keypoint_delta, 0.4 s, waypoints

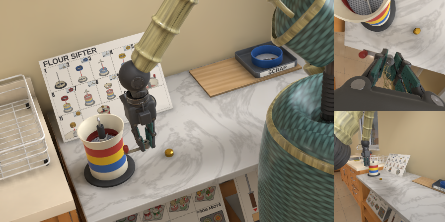R -177 1028 1288, 0 100 1, 93 0 38, 19. Camera 1208, -6 58 81, 99 11 0

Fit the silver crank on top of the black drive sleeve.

R450427529506501502497501499
